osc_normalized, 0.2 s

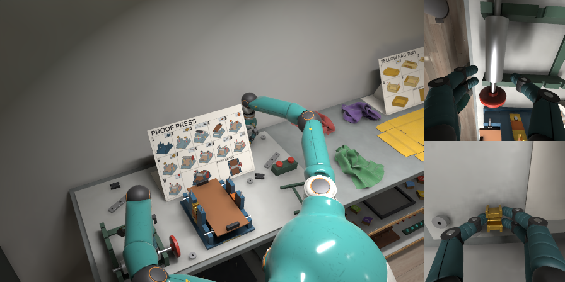R 508 -597 26, 0 0 -100, 60 80 1, 22, tips 0 -20 146, 12 19 147, -12 19 147. L 537 158 117, 0 0 -100, 81 -59 0, 57, tips 0 38 145, 12 -36 146, -12 -36 146. Base. Camera -9 739 1177, 36 -69 -63, -89 -46 0

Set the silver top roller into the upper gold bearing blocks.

[0.001, 0.000, 0.029, 0.000, 0.000, 0.000, 0.93, 0.000, 0.129, -0.063, 0.000, -0.101, -0.038, 0.000, -0.103, -0.045, 0.000, 0.000, 0.000, 0.000, 0.000, 0.000, 0.09, 0.000, 0.000, 0.000, 0.000, 0.000, 0.000, 0.000, 0.000, 0.000, 0.000, 0.000, 0.000]
